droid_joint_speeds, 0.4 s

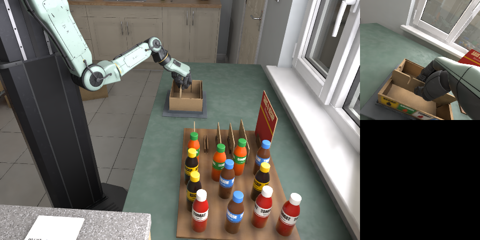R joints -97 11 90 -29 -73 64, 89 584 879, -9 18 -98, 79 61 3, 0, tips 20 46 149, 30 63 150, 8 65 149, -13 52 67. Torso joints 743. Base. Camera 944 -266 1467, -59 58 -55, 70 72 1

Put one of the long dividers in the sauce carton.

[0.00, -0.01, -0.26, -0.05, 0.23, 0.14, 1.00, 0.000, 0.000, 0.000, 0.000, 0.000, 0.000, 0.000, 0.000, 0.000, 0.000, 0.000, 0.000, 0.000, 0.000, 0.000, 0.000]
